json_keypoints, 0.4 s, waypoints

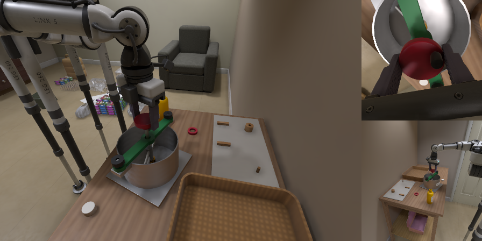R 634 -149 193, -1 0 -100, 100 -7 -1, 56. Base. Camera 901 -421 463, -40 70 -59, 87 50 0
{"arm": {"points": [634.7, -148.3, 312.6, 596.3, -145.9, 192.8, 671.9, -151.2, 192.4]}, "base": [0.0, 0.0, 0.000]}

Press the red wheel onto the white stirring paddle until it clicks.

{"arm": {"points": [634.8, -150.1, 311.7, 585.1, -145.5, 192.1, 682.6, -152.2, 191.3]}, "base": [-0.6, -0.3, 0.000]}
